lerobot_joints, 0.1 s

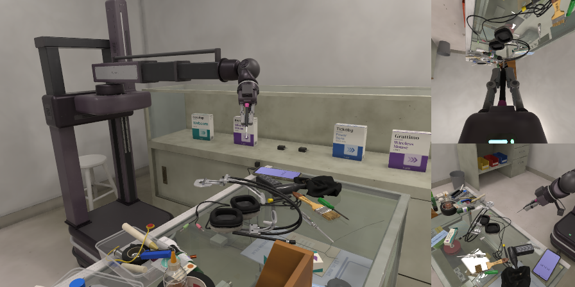R joints 0 193 183 -37 -71 67, 968 -117 231, 32 -57 -76, 87 48 0, 10. Torso joints 629. Camera 1438 -846 396, -61 75 -26, 78 63 -3
{"j1.pos": 0.5, "j2.pos": 192.6, "j3.pos": 183.2, "j4.pos": -36.6, "j5.pos": -71.2, "j6.pos": 66.9, "grip.pos": 14, "t1.pos": 629.4}

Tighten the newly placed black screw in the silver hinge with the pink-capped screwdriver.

{"j1.pos": 0.4, "j2.pos": 192.7, "j3.pos": 183.2, "j4.pos": -36.6, "j5.pos": -71.2, "j6.pos": 66.9, "grip.pos": 0, "t1.pos": 629.4}
